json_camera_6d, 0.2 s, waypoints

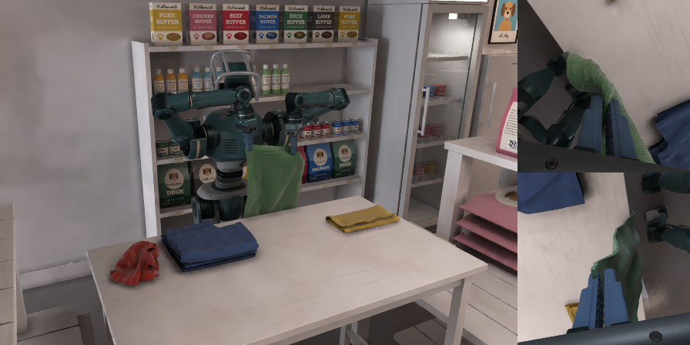R -39 -97 1804, 9 95 29, -45 -22 87, 4. L 144 -89 1904, 0 97 24, -31 23 -93, 6. Base. Camera 1723, 1 -95 -33
{"right": {"position": [-0.039, -0.097, 1.804], "rotation": [-0.888, 0.210, -0.408, -0.450, -0.217, 0.867], "gripper": 0.004}, "left": {"position": [0.144, -0.089, 1.904], "rotation": [0.952, 0.074, -0.296, -0.306, 0.226, -0.925], "gripper": 0.006}, "base": [0.000, 0.000, 0.000]}

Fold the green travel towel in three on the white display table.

{"right": {"position": [-0.026, -0.077, 1.784], "rotation": [-0.888, 0.210, -0.410, -0.448, -0.189, 0.874], "gripper": 0.006}, "left": {"position": [0.156, -0.070, 1.885], "rotation": [0.951, 0.043, -0.306, -0.308, 0.207, -0.929], "gripper": 0.007}, "base": [0.000, 0.000, 0.000]}
